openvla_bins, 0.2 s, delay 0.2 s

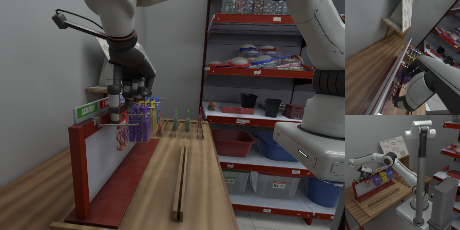R -141 -7 530, -11 96 24, 12 -23 97, 44, tips 22 22 177, 21 110 178, 9 64 89, -14 61 80, -31 59 72. Base. Camera 356, 4 -97 -24

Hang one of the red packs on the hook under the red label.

128 128 128 128 128 128 95 128 126 128 128 130 128 128 128 129 128 128 129 128 128 129 128 128 128
